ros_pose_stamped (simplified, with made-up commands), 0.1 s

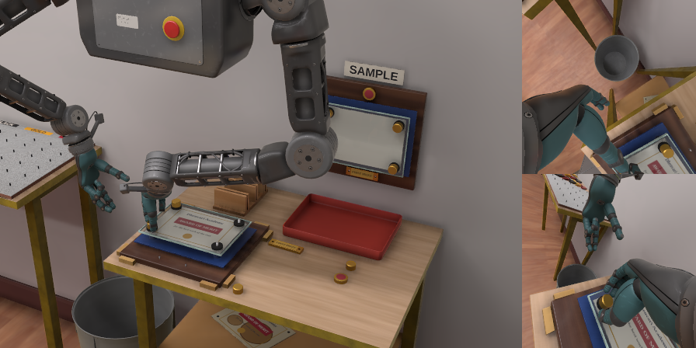R 33 101 74, -1 1 -100, 78 63 0, 32, tips 15 23 124, 23 70 125, 6 70 125, -10 40 65. L 89 241 94, 0 -87 -50, 0 -50 87, 96, tips 15 12 123, 24 -106 124, 6 -106 125, -10 -41 66. Base. Camera -1231 -764 1025, 80 36 -47, 42 -91 1
right_pose: {position: {x: 0.0330, y: 0.1011, z: 0.0741}, orientation: {x: -0.432, y: -0.902, z: -0.001, w: 0.004}}
right_gripper: {position: 0.0318}
right_thumb: {thumb_x: 0.0152, thumb_y: 0.0231, thumb_z: 0.1238}
right_index: {index_x: 0.0234, index_y: 0.0699, index_z: 0.1250}
right_middle: {middle_x: 0.0060, middle_y: 0.0698, middle_z: 0.1250}
right_ring: {ring_x: -0.0099, ring_y: 0.0399, ring_z: 0.0655}
left_pose: {position: {x: 0.0889, y: 0.2406, z: 0.0942}, orientation: {x: 0.866, y: -0.001, z: -0.002, w: 0.500}}
left_gripper: {position: 0.0960}
left_thumb: {thumb_x: 0.0148, thumb_y: 0.0121, thumb_z: 0.1230}
left_index: {index_x: 0.0240, index_y: -0.1061, index_z: 0.1241}
left_middle: {middle_x: 0.0065, middle_y: -0.1059, middle_z: 0.1251}
left_ring: {ring_x: -0.0099, ring_y: -0.0407, ring_z: 0.0655}
base: {forward: 0.0000, left: 0.0000, turn_left: 0.000}

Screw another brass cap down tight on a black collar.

right_pose: {position: {x: 0.0338, y: 0.0999, z: 0.0751}, orientation: {x: -0.432, y: -0.902, z: -0.001, w: 0.004}}
right_gripper: {position: 0.0320}
right_thumb: {thumb_x: 0.0151, thumb_y: 0.0233, thumb_z: 0.1238}
right_middle: {middle_x: 0.0060, middle_y: 0.0696, middle_z: 0.1250}
right_ring: {ring_x: -0.0099, ring_y: 0.0405, ring_z: 0.0651}
left_pose: {position: {x: 0.0888, y: 0.2405, z: 0.0943}, orientation: {x: 0.866, y: -0.001, z: -0.002, w: 0.500}}
left_index: {index_x: 0.0240, index_y: -0.1063, index_z: 0.1246}
left_middle: {middle_x: 0.0064, middle_y: -0.1060, middle_z: 0.1247}
left_ring: {ring_x: -0.0099, ring_y: -0.0405, ring_z: 0.0650}
base: {forward: 0.0000, left: 0.0001, turn_left: 0.000}
